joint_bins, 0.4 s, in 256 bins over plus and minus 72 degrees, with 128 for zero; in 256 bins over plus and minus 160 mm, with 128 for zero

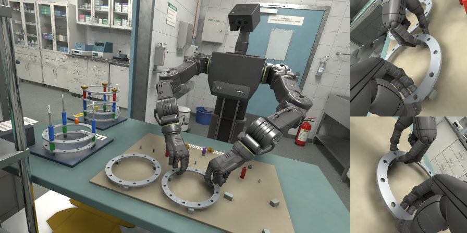R joints 73 12 -77 43 89 -50 -30, 680 -39 32, 0 0 -100, 60 80 0, 13, tips 13 25 105, 20 50 106, 6 51 105, -8 34 51, -17 33 46. L joints 72 17 -75 43 93 -53 -39, 684 87 34, 1 0 -100, -57 82 0, 14, tips 13 -26 104, 20 -52 105, 5 -53 105, -8 -34 52, -18 -33 47. Torso joints 738. Base. Camera 1203 133 400, -88 -35 -33, -40 91 13

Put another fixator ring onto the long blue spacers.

135 137 127 149 120 127 145 1 128 128 128 128 128 128 128 128 128 128 128 127 128 128 127 135 137 127 146 124 126 139 1 128 127 128 128 129 128 128 129 127 127 128 126 128 128 126 128 128 128 128
